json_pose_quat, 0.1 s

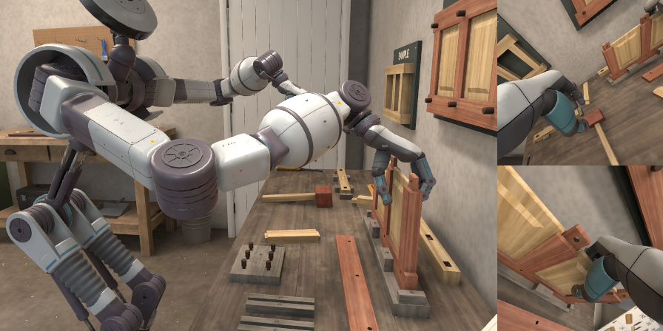R 901 -196 202, 1 -37 -93, 100 -3 2, 36, tips 21 30 153, 33 86 154, 9 86 155. L 650 297 307, 2 1 -100, -100 2 -2, 36, tips 21 -30 153, 34 -86 154, 9 -86 154. Base. Camera 709 -1045 466, -18 96 -22, 98 18 -2
{"right": {"position": [0.901, -0.196, 0.202], "rotation": [0.142, 0.705, 0.683, -0.128], "gripper": 0.036, "thumb": [0.021, 0.030, 0.153], "index": [0.033, 0.086, 0.154], "middle": [0.009, 0.086, 0.155]}, "left": {"position": [0.650, 0.297, 0.307], "rotation": [0.007, -0.699, 0.715, -0.003], "gripper": 0.036, "thumb": [0.021, -0.030, 0.153], "index": [0.034, -0.086, 0.154], "middle": [0.009, -0.086, 0.154]}, "base": [0.000, 0.000, 0.000]}

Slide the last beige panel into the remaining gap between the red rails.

{"right": {"position": [0.901, -0.193, 0.208], "thumb": [0.022, 0.030, 0.153]}, "left": {"position": [0.650, 0.297, 0.308], "index": [0.033, -0.086, 0.154]}}
